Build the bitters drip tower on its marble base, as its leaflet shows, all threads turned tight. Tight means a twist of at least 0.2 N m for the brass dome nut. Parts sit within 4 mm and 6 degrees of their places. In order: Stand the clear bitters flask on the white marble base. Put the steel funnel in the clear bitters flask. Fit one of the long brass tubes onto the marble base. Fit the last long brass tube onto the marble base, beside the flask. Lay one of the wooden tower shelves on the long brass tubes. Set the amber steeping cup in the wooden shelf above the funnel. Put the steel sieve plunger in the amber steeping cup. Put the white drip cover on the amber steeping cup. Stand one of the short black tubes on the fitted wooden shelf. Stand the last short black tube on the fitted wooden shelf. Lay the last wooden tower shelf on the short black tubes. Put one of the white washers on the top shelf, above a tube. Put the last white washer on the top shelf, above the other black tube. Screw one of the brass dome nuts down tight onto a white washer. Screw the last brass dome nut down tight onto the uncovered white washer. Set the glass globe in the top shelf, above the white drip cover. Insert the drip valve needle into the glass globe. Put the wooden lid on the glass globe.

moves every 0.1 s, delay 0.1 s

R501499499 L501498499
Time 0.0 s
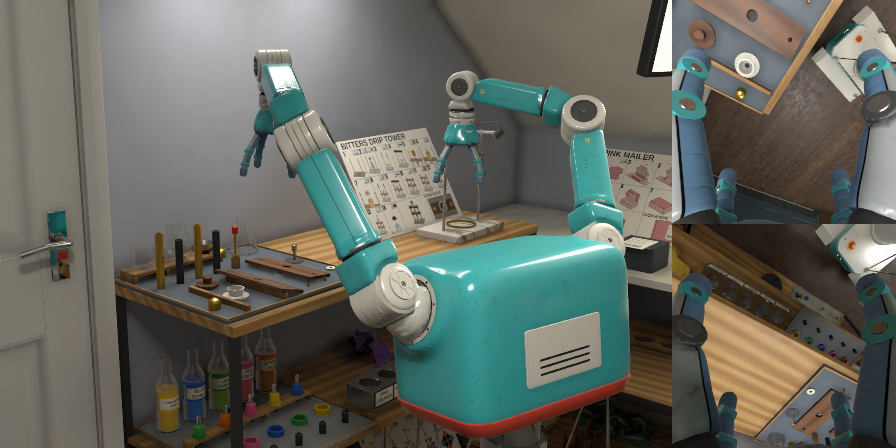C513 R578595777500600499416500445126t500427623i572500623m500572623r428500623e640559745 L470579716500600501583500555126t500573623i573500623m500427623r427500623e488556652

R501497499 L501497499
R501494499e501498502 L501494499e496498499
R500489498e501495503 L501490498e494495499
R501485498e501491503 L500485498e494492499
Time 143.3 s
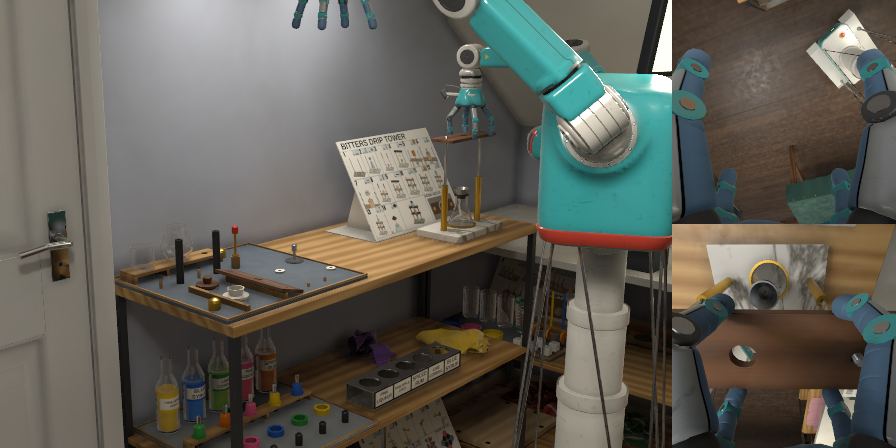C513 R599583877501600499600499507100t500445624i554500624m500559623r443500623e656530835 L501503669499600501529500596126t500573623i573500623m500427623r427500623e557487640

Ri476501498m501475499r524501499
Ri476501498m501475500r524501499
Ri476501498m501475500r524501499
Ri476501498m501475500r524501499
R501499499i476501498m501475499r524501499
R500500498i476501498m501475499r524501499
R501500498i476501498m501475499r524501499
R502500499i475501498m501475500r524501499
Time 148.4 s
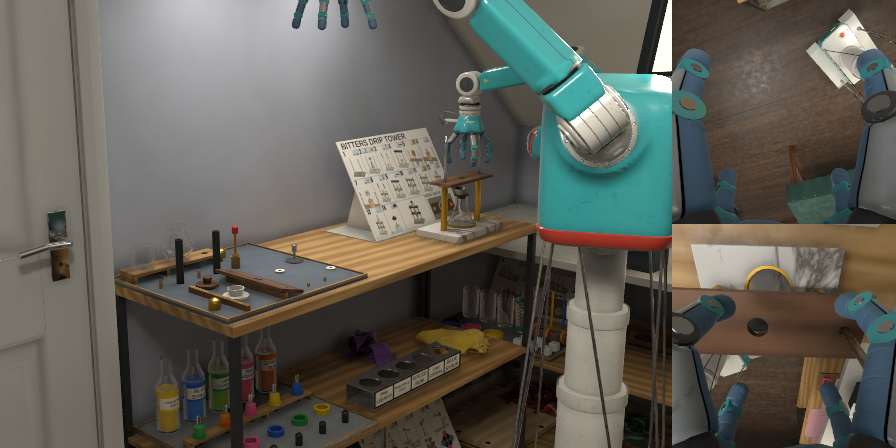C513 R598600876500600499599500510094t500447623i555500623m500554623r446500623e656534836 L501503669499600501529500596126t500573623i573500623m500427623r427500623e557487640

R487472479500496500500t500504500i490500500m500495500r505500500
R483477472500495500500t500505500i495500500m500495500r505500500
R478483465500495500500t500507500i498500500m500497500r503500500
R475489460500495500500t500499500i494500500m500493500r507500500
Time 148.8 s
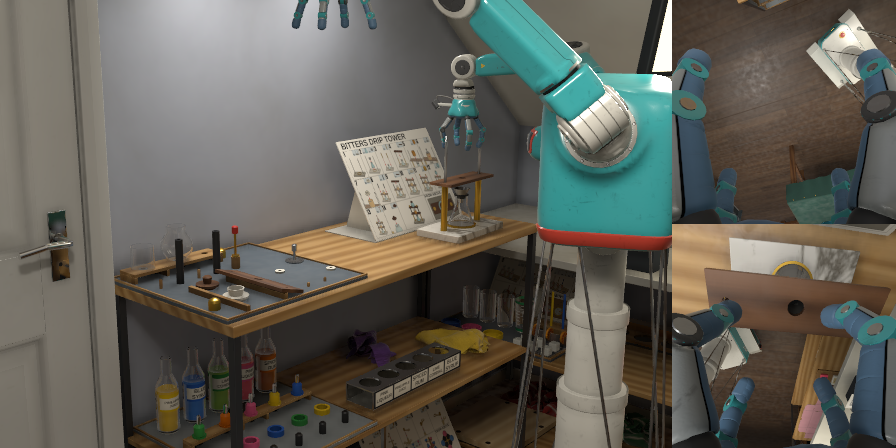C513 R591589866500600500599500517080t500452623i544500623m500546623r454500623e656531835 L501503669499600501529500596126t500573623i573500623m500427623r427500623e557487640

R472496456499494500500t500499500i499500500m500498500r502500500
R471502455499494500500t500502500i498500500m500498500r502500500
R471509455500494500500t500510499i491500499m500491499r509500499
R474515458500495500500t500504500i501500500m500501500r499500500
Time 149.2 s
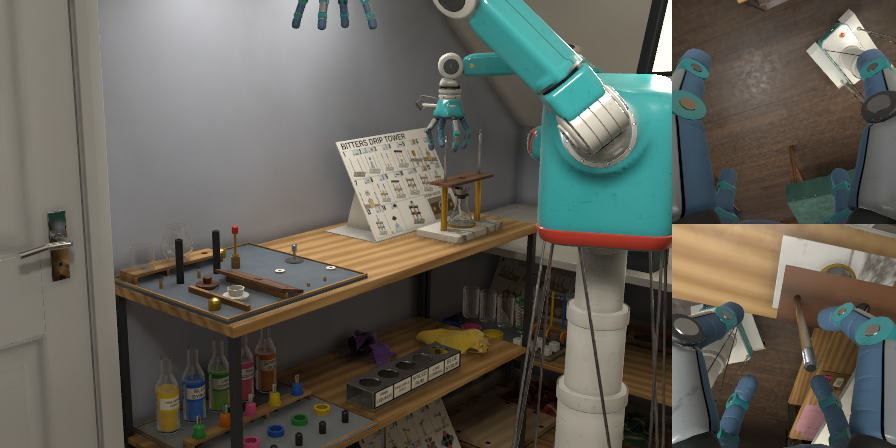C513 R578589847500600499597500526074t500454623i542500623m500542623r458500623e651532836 L501503669499600501529500596126t500573623i573500623m500427623r427500623e557487640

R477519462500495500500e479510500
R482520471500496501500e480507499
R490517483499497501500i503500500
R497512493499498500500
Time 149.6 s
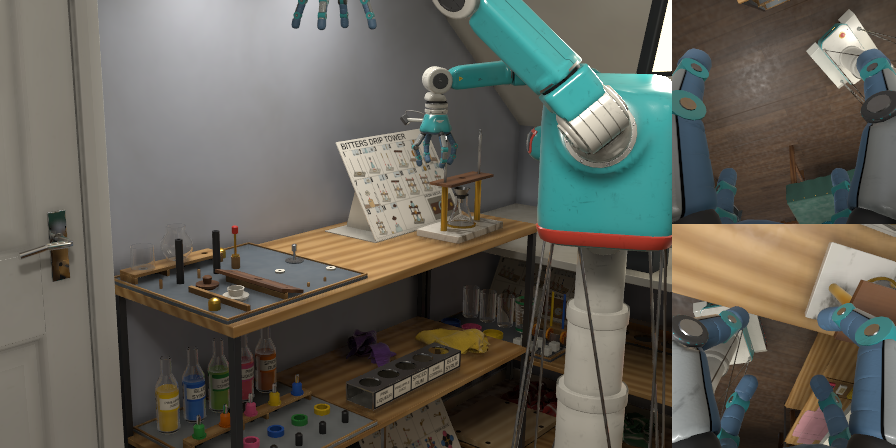C513 R569597833500600500595500532072t500457623i542500623m500542623r458500623e641536836 L501503669499600501529500596126t500573623i573500623m500427623r427500623e557487640

R500505498500499500500r499500500
hold
hold
hold
R501499500 B501500501
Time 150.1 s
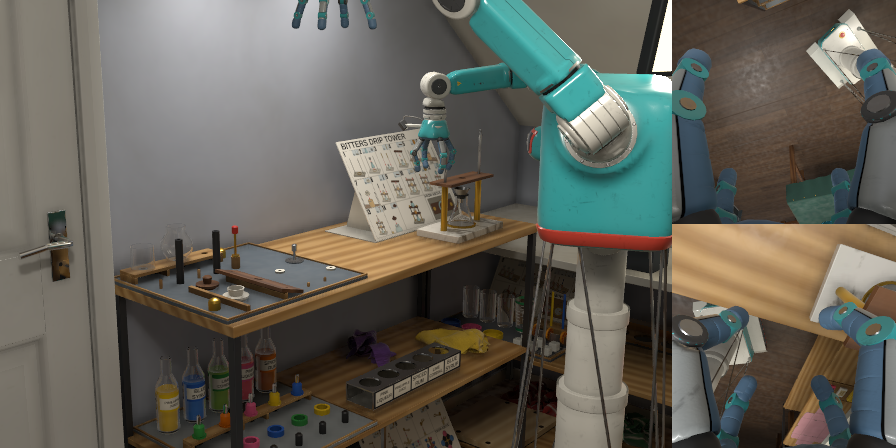C513 R568600832500600499594500533072t500457623i543500623m500543623r457500623e640538836 L501503669499600501529500596126t500573623i573500623m500427623r427500623e557487641

B503500507
R501499500 B507500517
B512501528
R499499499 L500499498 B517501538
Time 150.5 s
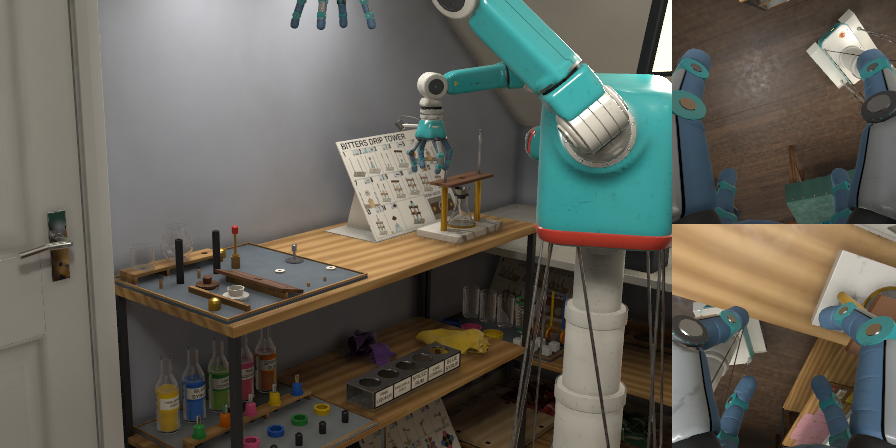C513 R564600831500600499594500535072t500457623i543500623m500543623r457500623e636538836 L501503667499600501527500596126t500573623i573500623m500427623r427500623e556487640

B521503545
R498499499 B525504552
B528505554
B531507553
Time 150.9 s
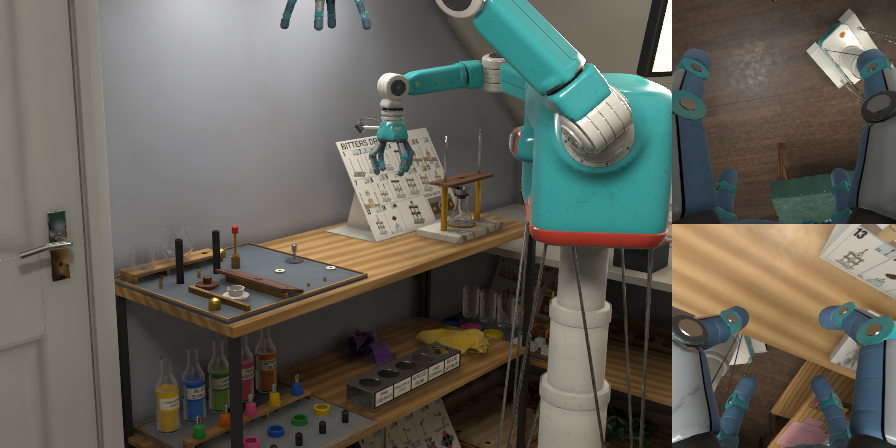C513 R535600821500600499587500549072t500457623i543500623m500543623r457500623e605538837 L497503650499600500513500599126t500573623i573500623m500427623r427500623e557487631

L500499499 B534509554
B536511556
B538513558
B539515559
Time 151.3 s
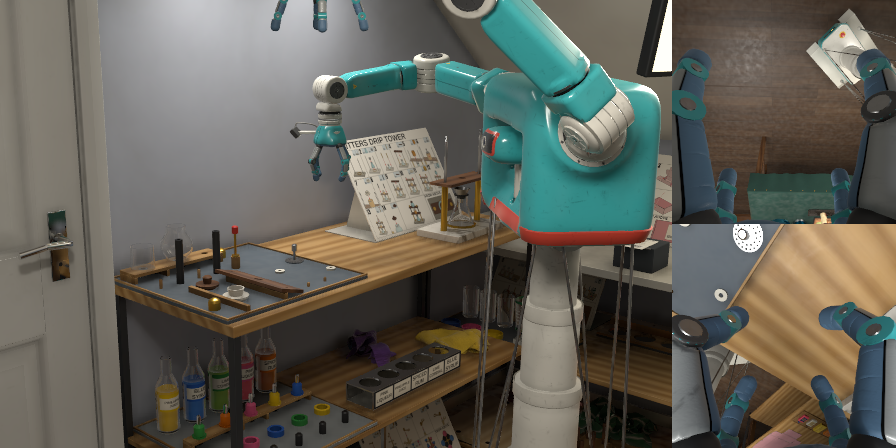C513 R495600800500600499574500567072t500457623i543500623m500543623r457500623e559538831 L495503624499600500490500600126t500573623i573500623m500427623r427500623e557487619

B539517559
B538519558
B537521555
B535523551
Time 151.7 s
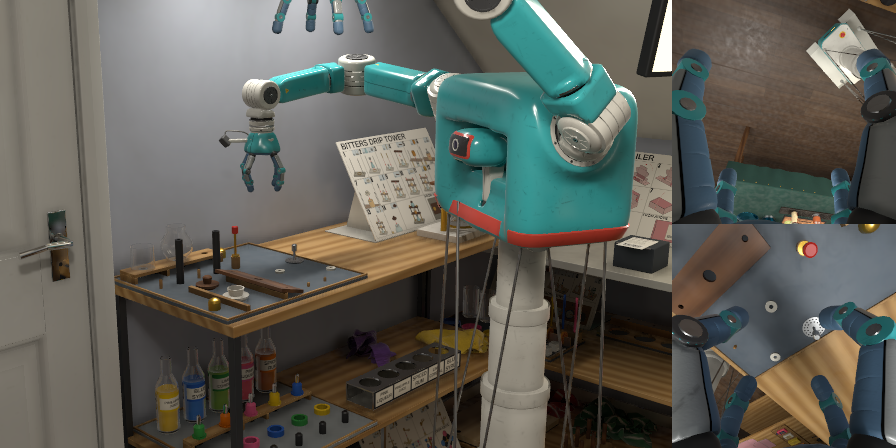C513 R455600767501600500556500583072t500457623i543500623m500543623r457500623e511538813 L498503597499600500467500594126t500573623i573500623m500427623r427500623e560487606

B533525546
B529527540
B526529534
B522531525
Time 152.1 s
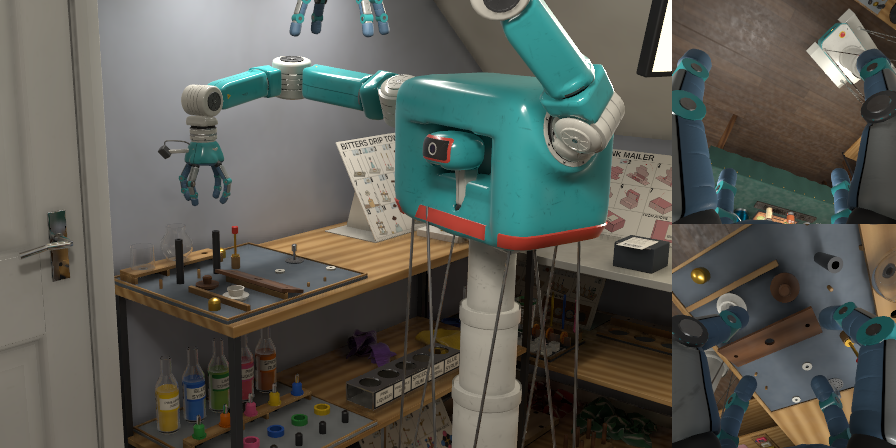C513 R428600732501600500538500592072t500457623i543500623m500543623r457500623e473538788 L504503574499600500448500586126t500573623i573500623m500427623r427500623e563487596

B518532517
R501499501 B513534508
R502498502 L501498502 B508535500
B502536490
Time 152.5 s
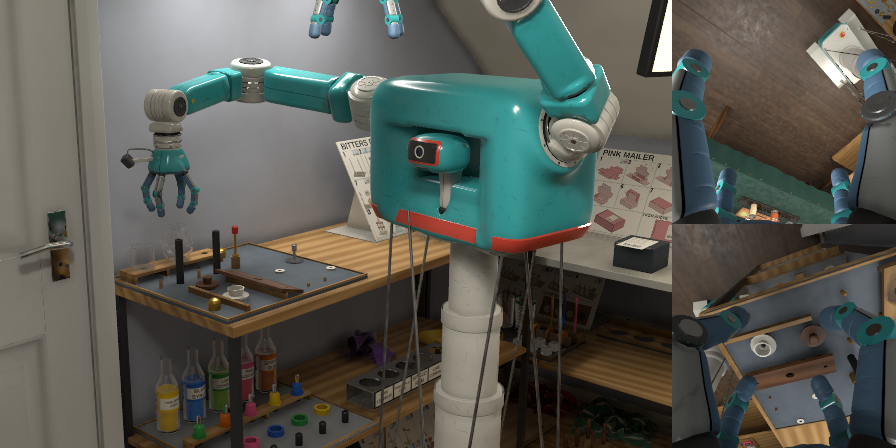C513 R414600709501600500527500596072t500457623i543500623m500543623r457500623e452538770 L509503561499600500438500579126t500573623i573500623m500427623r427500623e565487590

hold
R502498504
hold
hold
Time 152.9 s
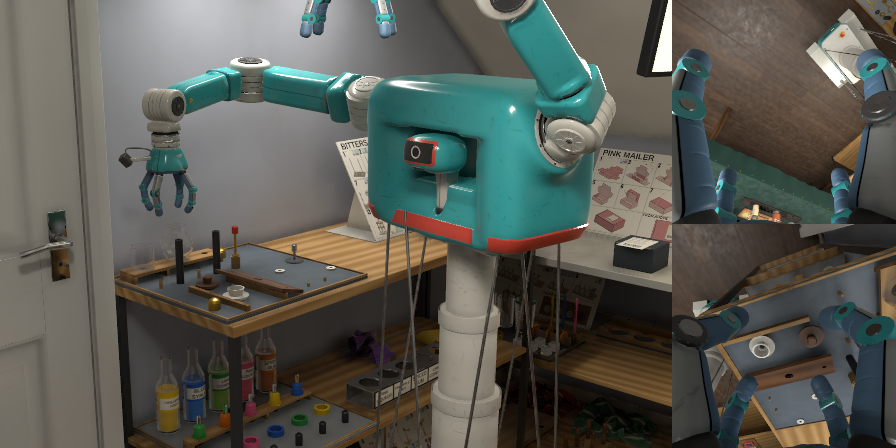C513 R414600712501600500529500596072t500457623i543500623m500543623r457500623e453537772 L506503562499600500440500580126t500573623i573500623m500427623r427500623e562487589

hold
hold
hold
hold
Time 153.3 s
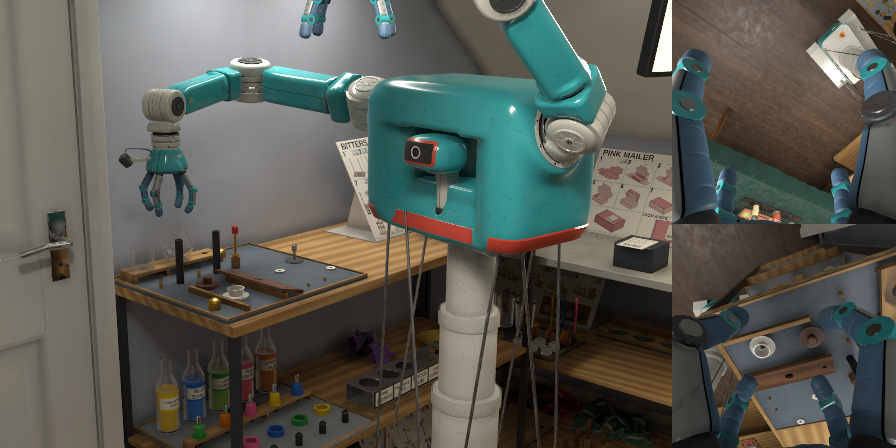C513 R414600711501600500529500596072t500457623i543500623m500543623r457500623e453538772 L506503561499600500440500580126t500573623i573500623m500427623r427500623e562487589

hold
R500499500
R501499502 B500500500
R502501505
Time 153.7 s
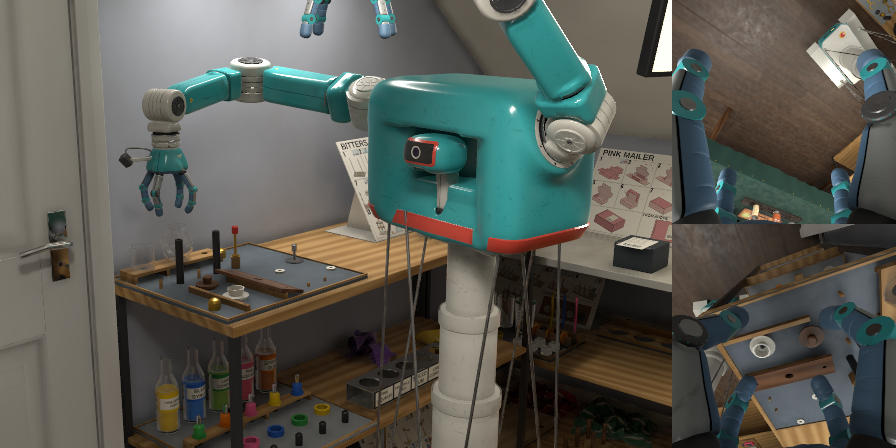C513 R414600711501600500529500596072t500457623i543500623m500543623r457500623e453538772 L506503561499600500440500580126t500573623i573500623m500427623r427500623e562487589

R501506512499499499500
R503510516498497499500 L505498500
R506512525498496499500e511504519
R507514534498496499500e515504524 L503498502
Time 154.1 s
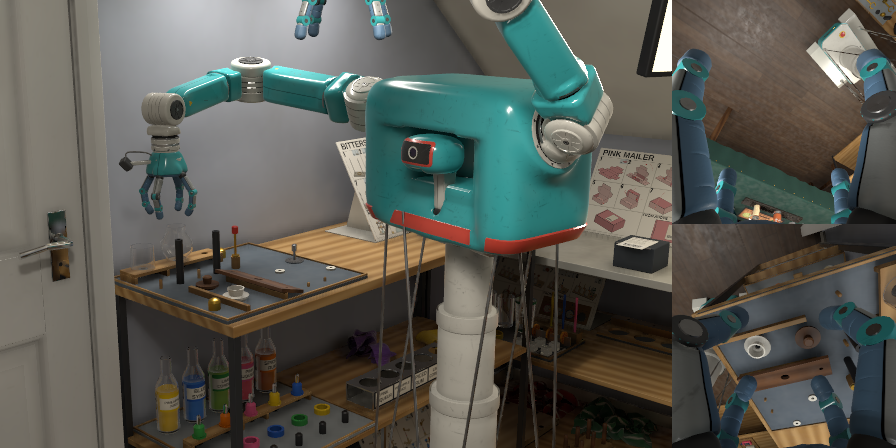C513 R414603715502600498527501596072t500457623i543500623m500543623r457500623e455537775 L506503561499600500440500580126t500573623i573500623m500427623r427500623e562486589

R507515539498495499500e519499527 L497500501
R508514540499494500500e521491525
R510511540500494501500e521487522 L500499500
R512507541501494501500e521487520 L501498502
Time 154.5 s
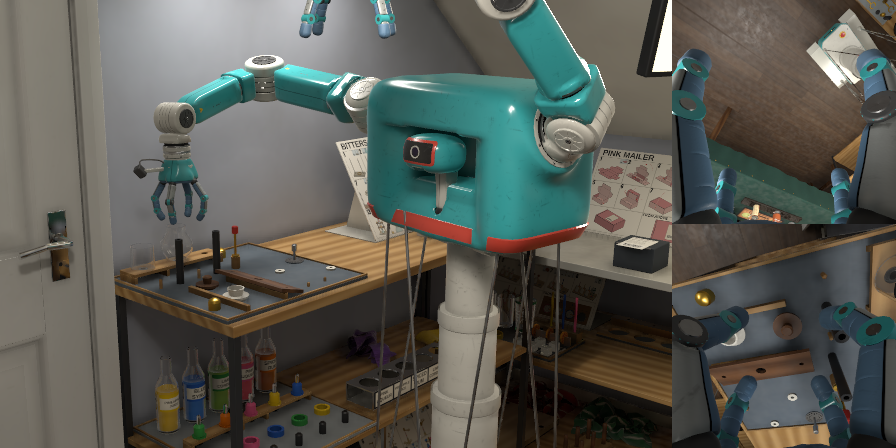C513 R418609731503600496519503598072t500457623i543500623m500543623r457500623e463537785 L506503561499600500440500580126t500573623i573500623m500427623r427500623e562487589

R511504537501493501500
R510503531501493501500 L500499501
R508501524502494502500
R507500518502495501500
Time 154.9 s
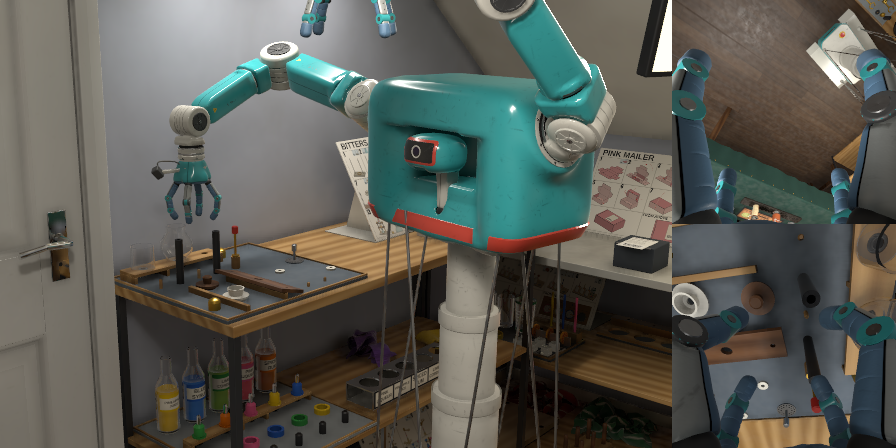C513 R423612746501600498509502600072t500457623i543500623m500543623r457500623e471530792 L506503562499600500440500580126t500573623i573500623m500427623r427500623e562487589

R505499512502496501500
R503499507
hold
hold
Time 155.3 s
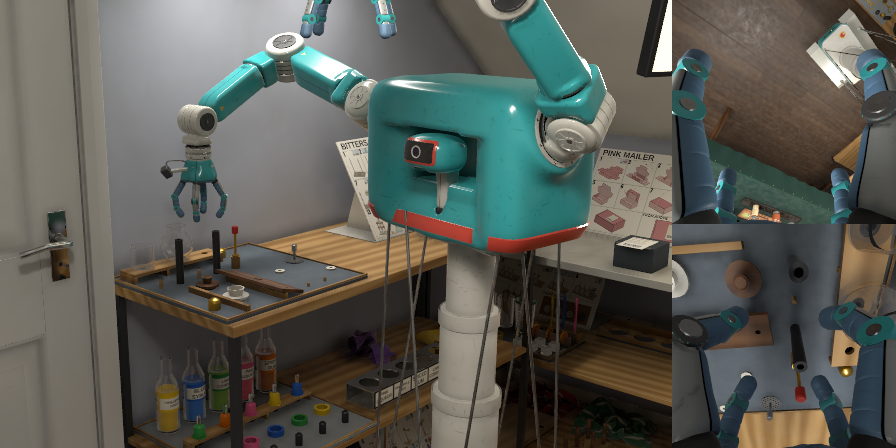C513 R425612752500600500503500600072t500457623i543500623m500543623r457500623e474526793 L506503562499600500440500580126t500573623i573500623m500427623r427500623e562487589

hold
hold
R494500501
R486501502
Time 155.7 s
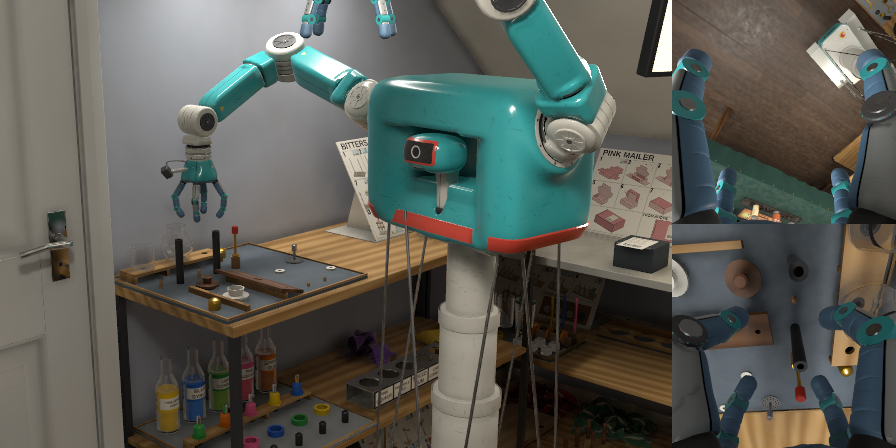C513 R425613752500600500504500600072t500457623i543500623m500543623r457500623e474526793 L506503561499600500440500580126t500573623i573500623m500427623r427500623e562487589

R474503504
R463504507e484529494
R454506508
R452507510500500499500
